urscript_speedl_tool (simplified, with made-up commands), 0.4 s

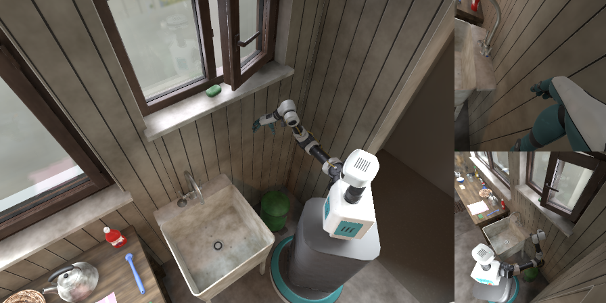R 151 1115 1055, -8 100 4, -99 -8 13, 96, tips 15 -12 123, 21 106 124, 4 106 125, -13 107 122, -28 104 102. Camera 2372, -5 77 63, 100 6 0

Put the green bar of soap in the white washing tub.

speedl(in_tool([0.081, 0.129, -0.156, -0.63, -0.29, -0.53]), a=5)
rq_move(0)
set_thumb([0.000, 0.000, 0.000])
set_index([0.000, 0.000, 0.000])
set_middle([0.000, 0.000, 0.000])
set_ring([0.000, 0.000, 0.000])
set_little([0.000, 0.000, 0.000])
